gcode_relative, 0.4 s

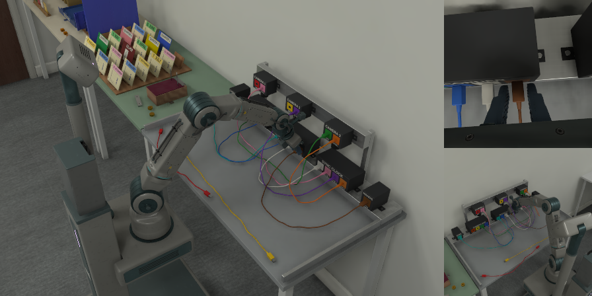R 690 -64 67, 49 1 -87, 1 -100 0, 24. Base. Camera -367 -1210 1279, 41 67 -62, 84 -54 -2

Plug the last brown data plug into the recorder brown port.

G91 G1 X-7.0 Y-0.7 Z11.9
